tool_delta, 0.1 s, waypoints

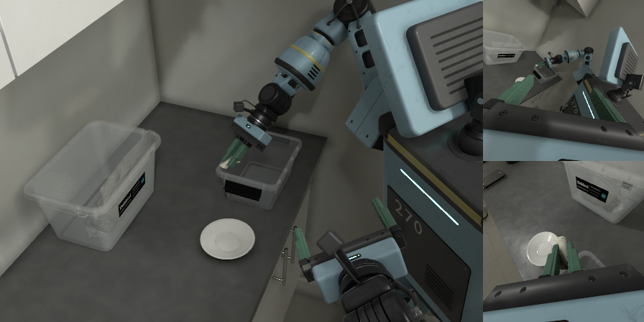R -39 914 1105, -60 65 -47, -62 -1 79, 14. L 140 560 534, -8 19 98, 92 -36 15, 110. Camera 1097, 0 64 77, 100 1 0

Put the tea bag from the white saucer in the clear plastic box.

R454510464506499496493 L500501501500500500500
